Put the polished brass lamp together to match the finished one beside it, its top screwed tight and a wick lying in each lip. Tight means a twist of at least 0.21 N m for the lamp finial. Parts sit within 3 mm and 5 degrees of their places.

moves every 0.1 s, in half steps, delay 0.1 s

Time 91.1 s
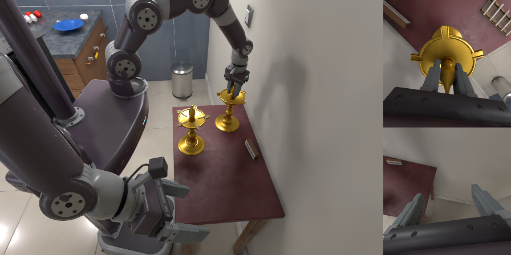C547 R505605288577563509534472410094e432511307 L552650441500600500435500576028e506543423

L494498500500604500500
L494498500500604500500
L494498500500604500500
L494498500500604500500
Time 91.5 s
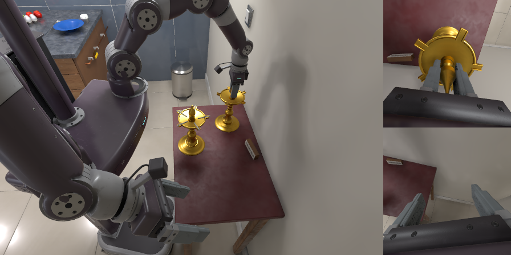C547 R505605288577563509534472410094e432511307 L552650441500600500508500600028e506543423

L494498500500604500500
L494498503500606500500
L494498503500604500500
L494500503500604500500
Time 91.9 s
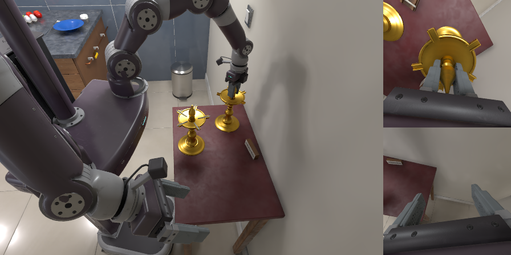C547 R505605288577563509534472410094e432511307 L552650441500600500577500564028e506543424

L496500501501604499500
L496500501501606499500
L497500503501606499500
L497500503501606499500
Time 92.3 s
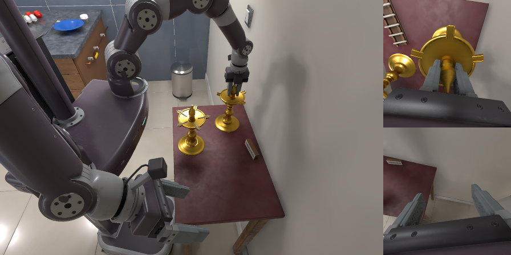C547 R505605288577563509534472410094e432511307 L552650441500600500600500492028e506543423

L497500503501604499500
L497500503500598500500
L497498503500560500500
L497498503499522499500
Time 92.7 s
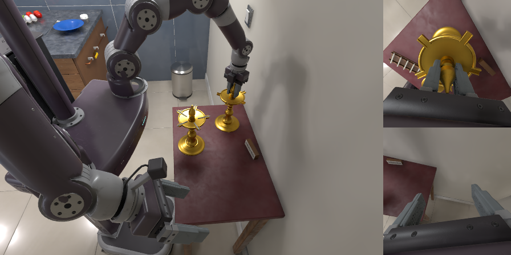C547 R505605288577563509534472410094e432511307 L552650441500600500565500424028e506543423

hold
hold
L499498501500498500514
hold
